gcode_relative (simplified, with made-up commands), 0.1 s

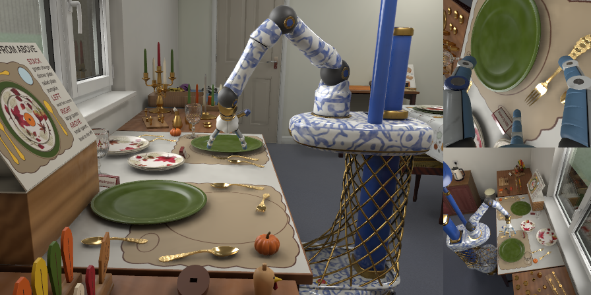R 476 -6 82, -2 -66 -75, 2 75 -66, 142, tips 0 -82 147, 71 41 146, -71 41 146. Base. Camera 507 1583 457, -1 -97 -25, -100 0 2

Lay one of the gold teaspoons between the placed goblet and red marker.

M100 (base) 0.2 -1.3 0.0
